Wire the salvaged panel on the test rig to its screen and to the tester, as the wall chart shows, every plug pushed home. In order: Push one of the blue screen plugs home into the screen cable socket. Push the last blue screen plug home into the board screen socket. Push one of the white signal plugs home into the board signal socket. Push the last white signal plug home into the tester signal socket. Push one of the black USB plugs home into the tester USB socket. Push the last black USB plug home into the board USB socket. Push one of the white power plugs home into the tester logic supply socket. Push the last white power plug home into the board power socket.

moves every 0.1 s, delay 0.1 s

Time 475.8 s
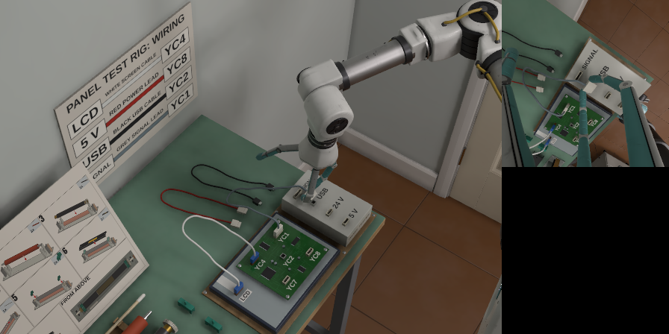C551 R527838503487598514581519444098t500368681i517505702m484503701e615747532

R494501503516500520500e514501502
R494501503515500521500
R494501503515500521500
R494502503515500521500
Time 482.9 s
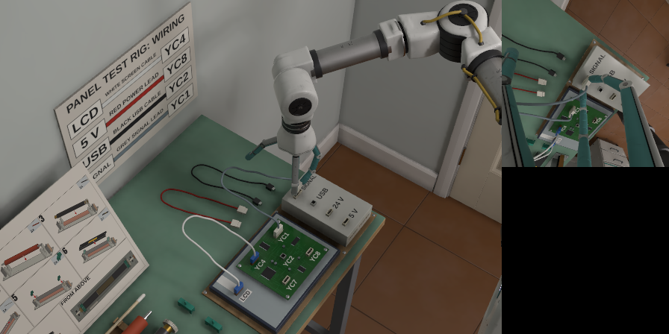C551 R523838507506600499582495443098t500368681i517504702m484503702e603746530

hold
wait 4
R501499500495500501500
R502500501490501502500
R503500503486501502500
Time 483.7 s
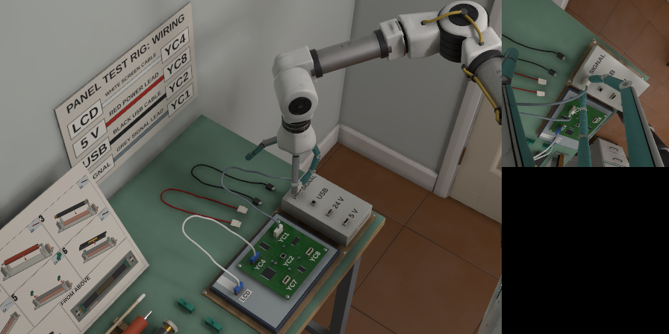C551 R523838507505600496582493443098t500368681i517504702m484503702e604747530

R503501503485500502500
R501500502489500502500
hold
hold
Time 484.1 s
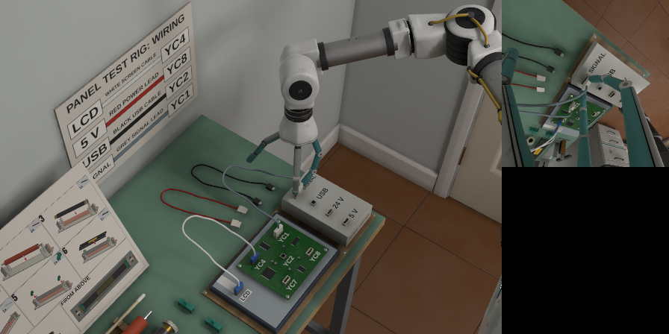C551 R523839507503598482582487444098t500368681i517504702m484503702e608750531

hold
hold
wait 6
R501500499
hold
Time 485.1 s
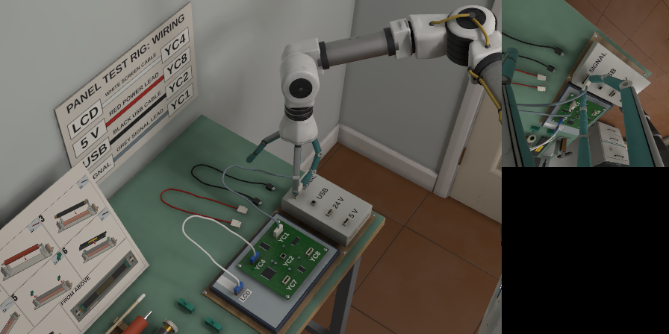C551 R523839507503598482582487444098t500368681i517504702m484503702e608750531

R501501499
R501502499
hold
R501501499
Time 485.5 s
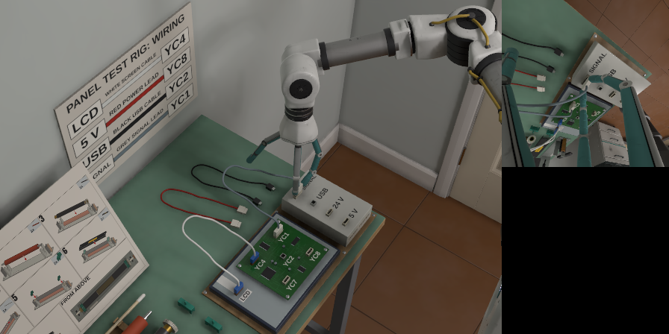C551 R523839507503598482582487444098t500368681i517504702m484503702e608751531

hold
hold
hold
hold
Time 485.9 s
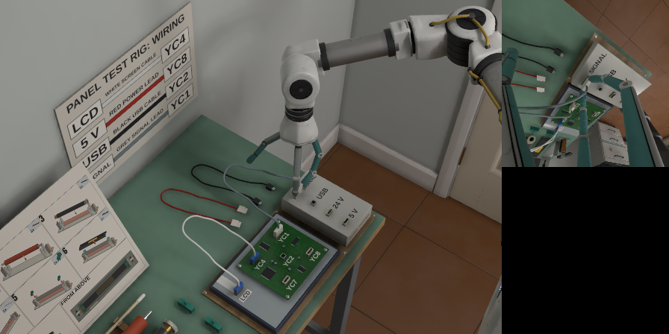C551 R523840507503598482582487444098t500368681i517504702m484503702e608751531

hold
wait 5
R500500499
R501500500
hold
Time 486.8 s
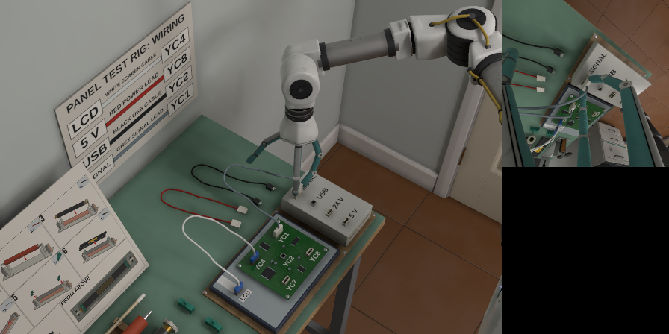C551 R523840507503598482582487444098t500368681i517504702m484503702e608751531

R501499500
R501499500
R501499500
hold
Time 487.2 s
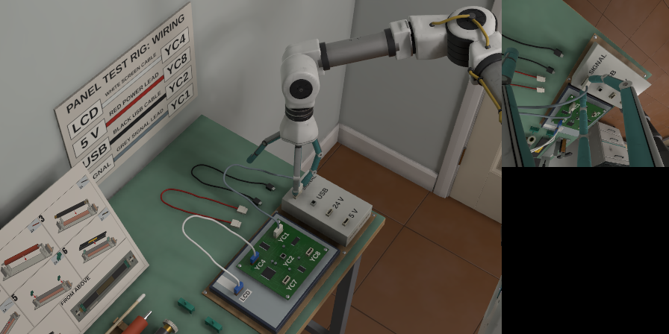C551 R523840508503598482582487444098t500368681i517505702m483503702e608751531

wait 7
R500500499502500498500
R500500498504500497500
R499500497506500495500
R498501496507500495500
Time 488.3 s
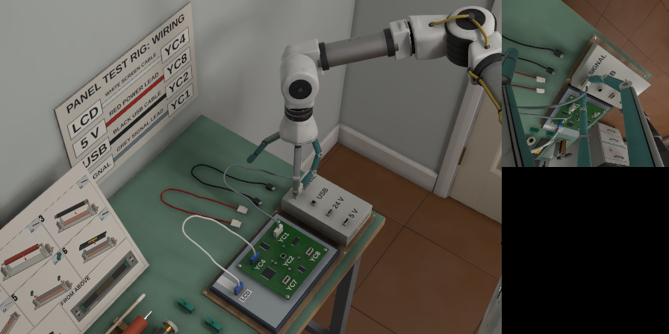C551 R523840508504599484581487443098t500368681i517505702m483504702e606750531

R498501496508500495500
R498501496507500495500
R499501497506500496500
hold
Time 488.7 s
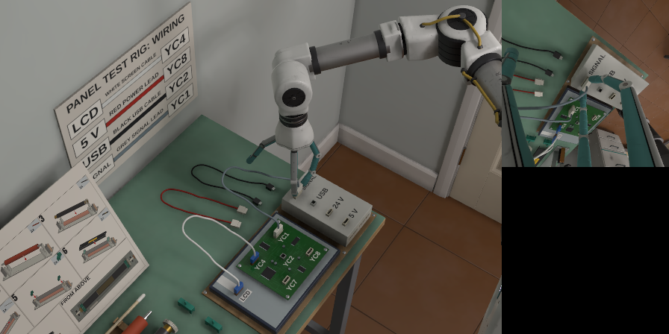C551 R523840507510599491581487442098t500368681i517505702m483504702e601749529

hold
hold
R501501499
hold
hold
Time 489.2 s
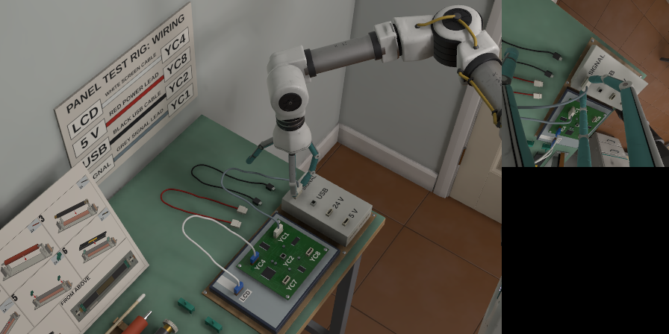C551 R523840507511599493580487442098t500368681i517505702m483504702e600749529

hold
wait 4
R500501498500500496500
R499501498501500492500
R498500497501500488500
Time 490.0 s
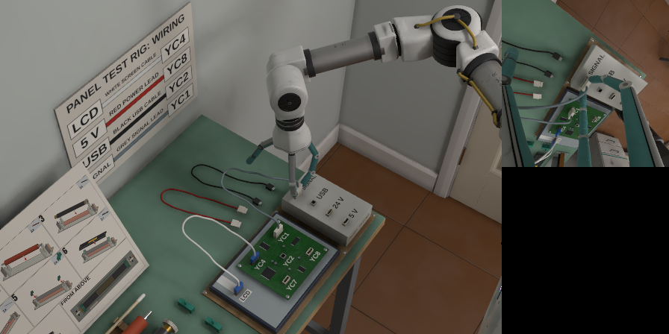C551 R523840507514599493580484442098t500368681i517505702m483504702e598749529

R498500497502500487500
R499500498502500489500
R500499498502500492500
hold
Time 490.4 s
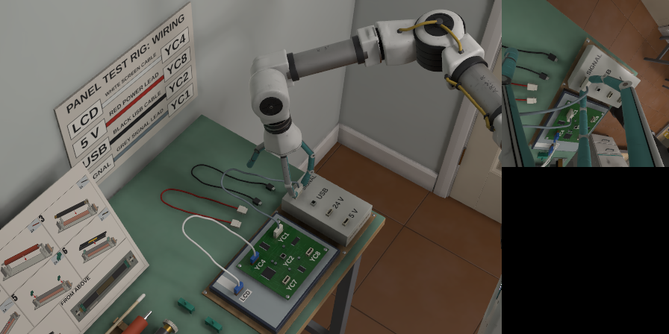C551 R523840507526596494577476442098t500368681i517505702m483504702e590749526

hold
hold
hold
hold
hold
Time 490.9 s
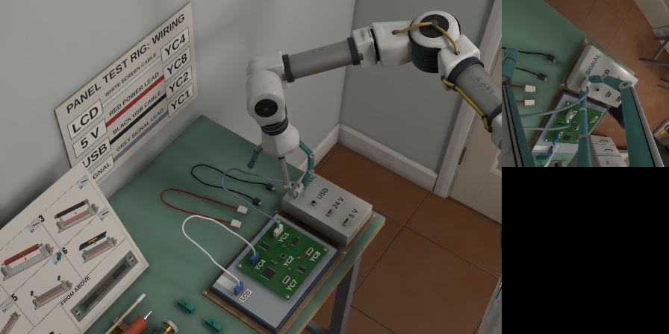C551 R523840507528596495577475441098t500368681i517505702m483503702e589749525

hold
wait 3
R501498498
hold
hold
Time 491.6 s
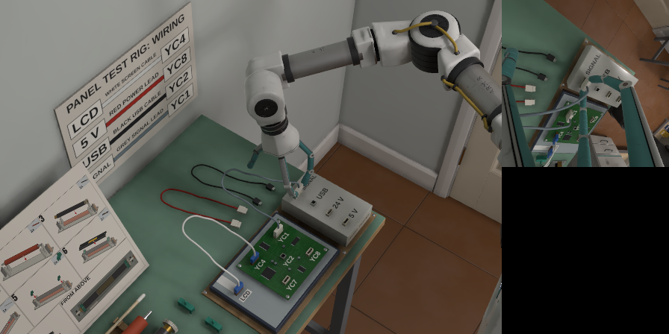C551 R523840507528596495577475442098t500368681i517505702m483503702e589749525

R500498498
R499499497
R498499496499500500500
hold
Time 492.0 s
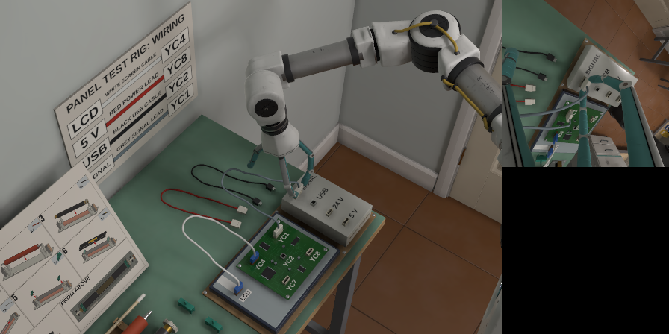C551 R523840507528596495577475442098t500368681i517505702m483504702e588749525

R499499497499500501500
hold
hold
hold
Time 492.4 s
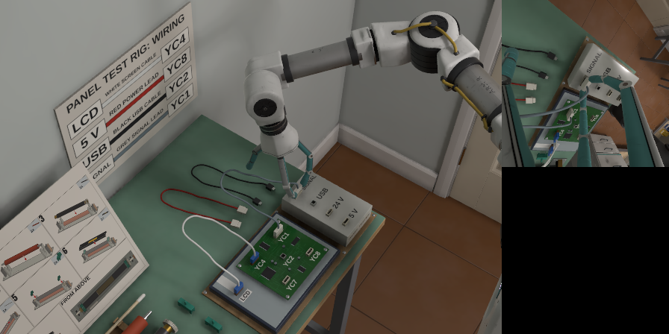C551 R522840506527596494577474442098t500368681i517505702m483504702e588749525

R500500498
hold
hold
hold
hold
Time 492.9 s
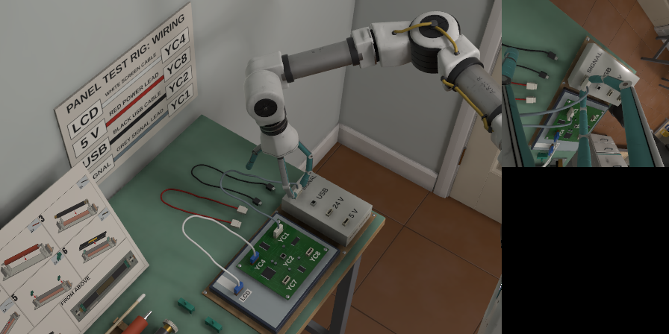C551 R522840506527596494577475442098t500368681i517505702m483504702e588749525

R502500499498499501500
R502500500496499503500
R503500501494500504500
R503501502493500505500
R503501502493500505500
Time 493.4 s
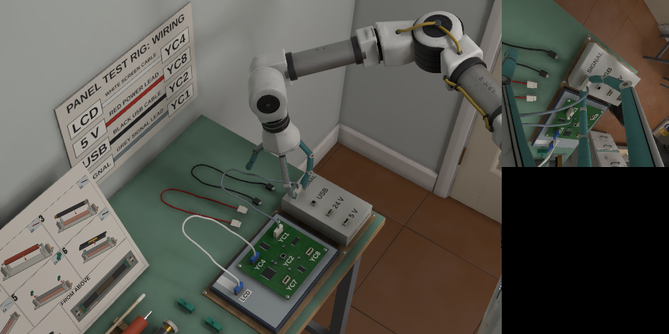C551 R522840506524597489578474443098t500368681i517505702m483504702e592750526

R503501502493500505500
R503501501495500504500
hold
hold
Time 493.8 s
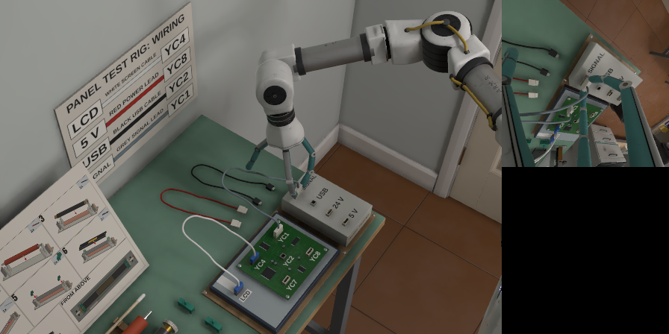C551 R523840507519597483580475445098t500368681i517505702m483504702e596751528

R501501499
hold
hold
hold
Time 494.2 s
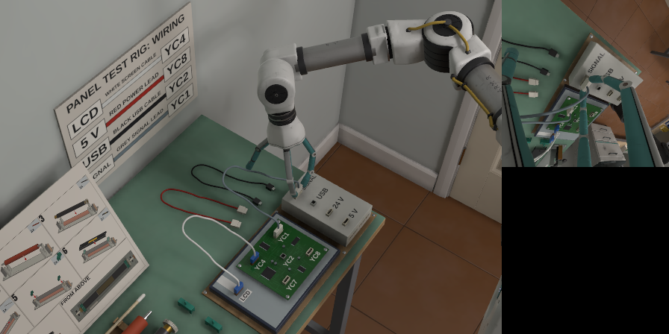C551 R523840507519597483580475445098t500368681i517505702m483504702e596751528

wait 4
R502501500498500502500
R502501501496500504500
R503501502493500505500
R503501502493500505500
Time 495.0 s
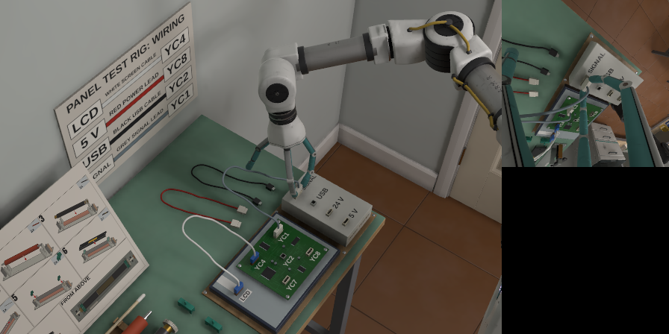C551 R523840507517597480580475446098t500368681i517505702m483504702e599752529

R503501502495500504500
R503501501497500502500
hold
hold
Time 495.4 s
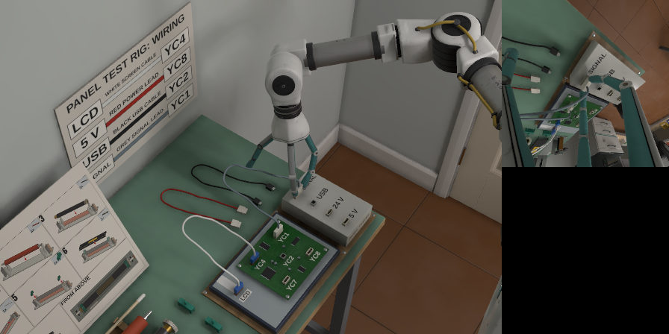C551 R523840507513596475581476447098t500368681i517505702m483504702e602753530

R501501499
hold
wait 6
R501501498503500498500
R500501497505500497500
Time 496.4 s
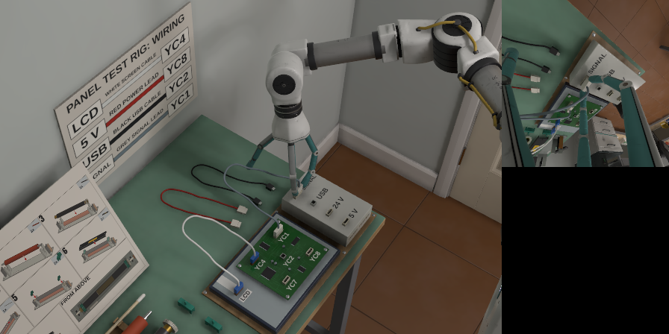C551 R523840507513596475581475447098t500368681i517505702m483504702e601753530

R499501496507500495500
R499502496508500494500
R499502497507500495500
hold
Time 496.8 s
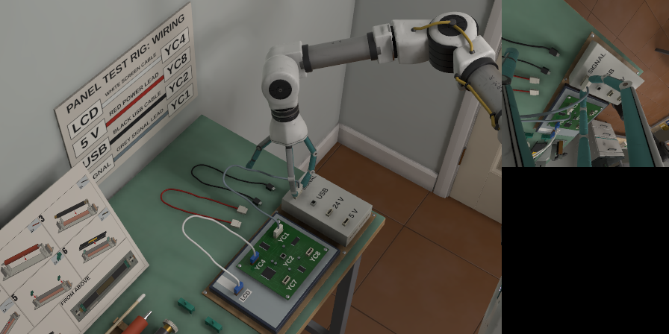C551 R523840507517597481580475445098t500368681i517505702m483504702e597752528

hold
hold
hold
hold
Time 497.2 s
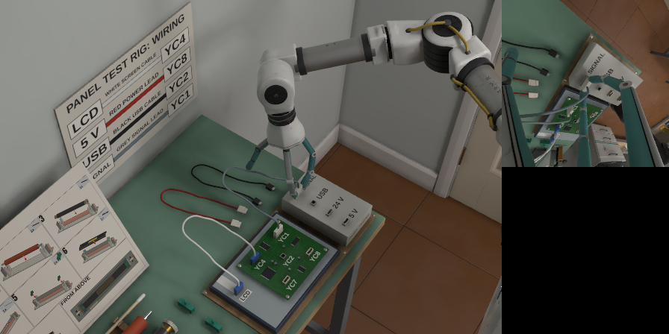C551 R523840507519597483580475445098t500368681i517505702m483504702e596752528

hold
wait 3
R502500499501500501500e502496501
R502499499502500503500e505494502
R501498499503500504500e508496503
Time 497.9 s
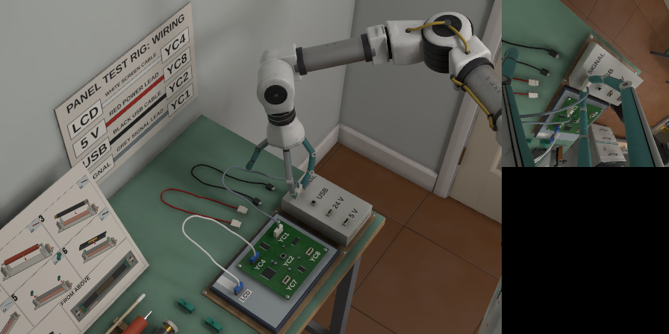C551 R523840507519597484580475445098t500368681i517505702m483504702e596751528

R501498499503500504500
R501498499503500503500
hold
R502499499
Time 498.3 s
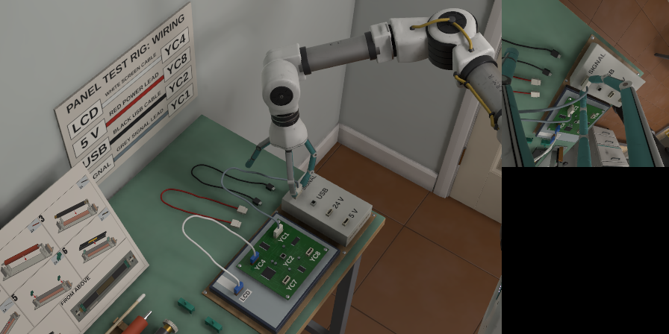C551 R522840507515598486581480444098t500368681i517505702m483504702e598750529

R503500498
R503500497
hold
hold
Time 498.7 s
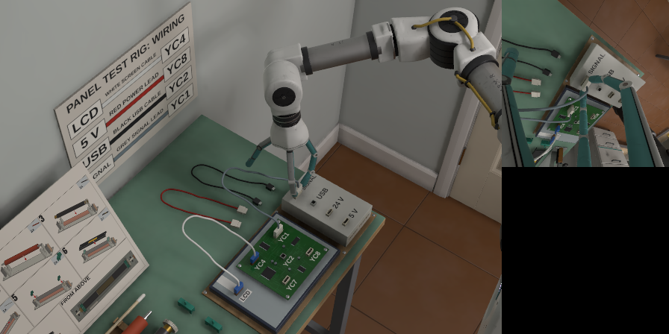C551 R523840507514598487581481444098t500368681i517505702m483504702e599750529

R500500498
R499500499
hold
R499500500
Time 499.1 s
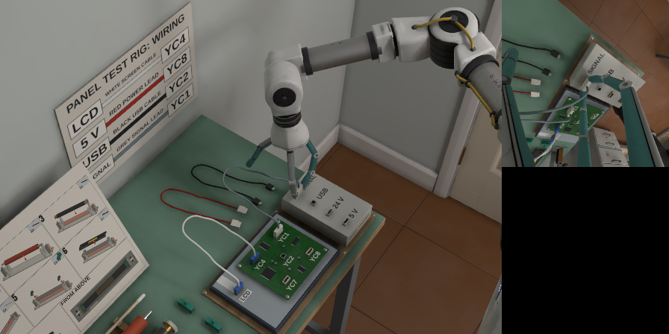C551 R523840507514598487581481444098t500368681i517505702m483504702e599750529

hold
R500500500
R501500499
R502500499
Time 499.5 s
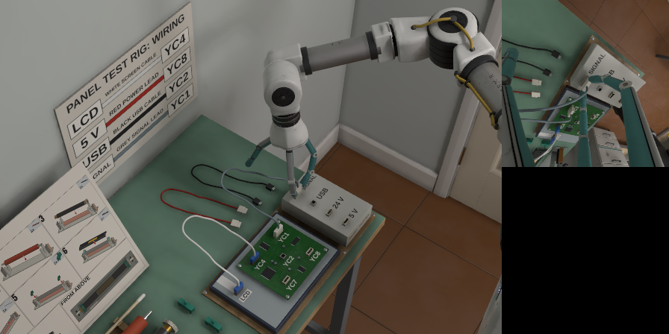C551 R523840507514598487581481444098t500368681i517505702m483504702e598750529

R503500498
R503500497
hold
R501500497
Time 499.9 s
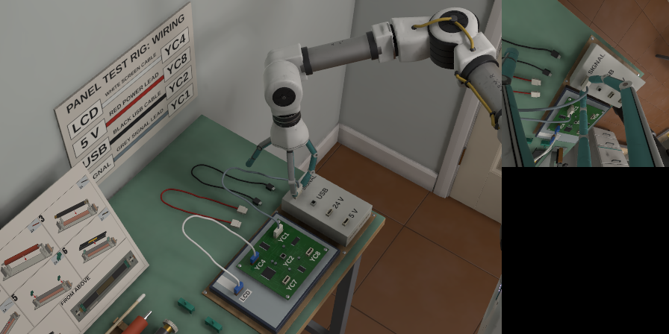C551 R523840507514598487581481444098t500368681i517505702m483504702e599750529

R500501498
hold
R500501499
R500501499
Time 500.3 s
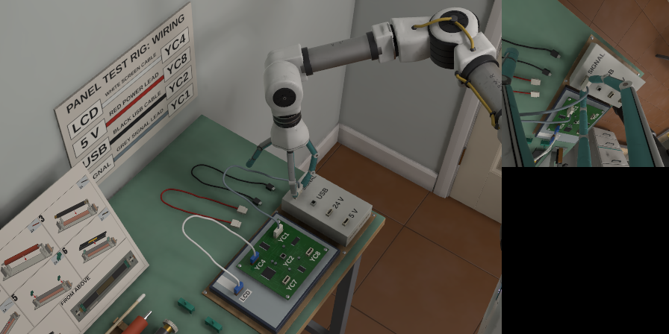C551 R523840507514598487581481444098t500368681i517505702m483504702e599750529

hold
R500501499
hold
hold
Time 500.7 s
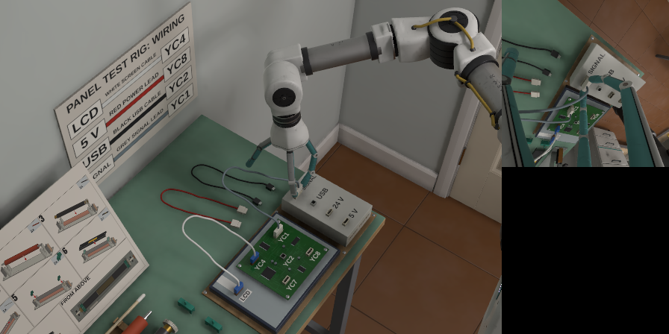C551 R523840507514598487581481444098t500368681i517505702m483504702e599750529

hold
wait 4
R500501499500501500500
R500501500500502500500
hold
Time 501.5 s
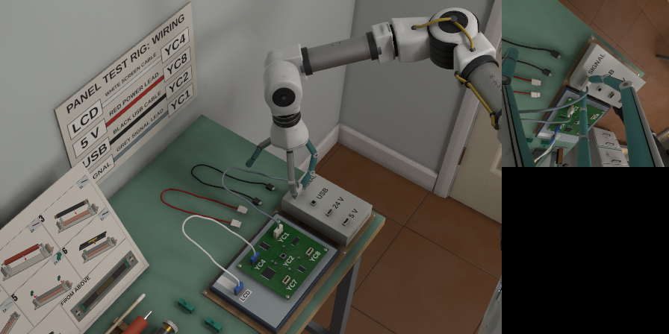C551 R523840507514598487580481444098t500368681i517505702m483504702e599750529

hold
hold
hold
Ri478492491m523493491
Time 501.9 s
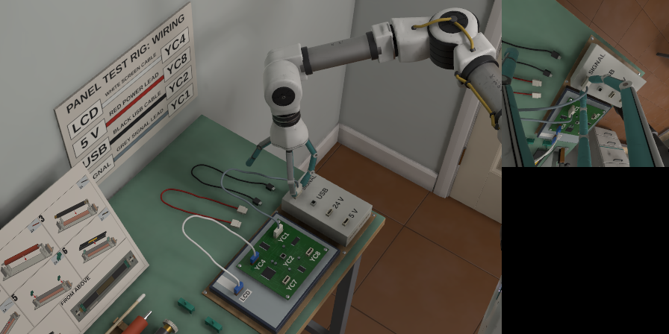C551 R523840507514598487580481443098t500368681i517505702m483504702e599750529

Ri476491491m524492491
hold
Ri477496492m523497492
Rm523499493
